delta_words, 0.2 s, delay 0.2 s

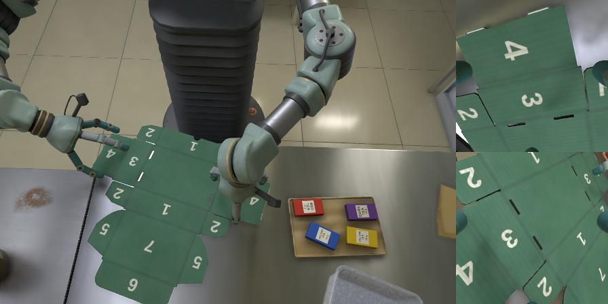R -280 708 358, 75 66 -6, 13 -23 -96, 129, tips 0 -72 146, 63 36 146, -62 36 146. L 39 736 256, 1 100 9, -8 9 -99, 121, tips 0 69 147, 59 -34 147, -60 -35 147. Base. Camera 789, 2 89 45, 100 -2 0

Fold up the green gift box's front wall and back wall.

R right 1 down 27 near 1 tipaway 0 close 1t500500500i500500500m500500500 L left 3 down 29 away 4 tipaway 0t500499500i500500500m500500500 B500500500
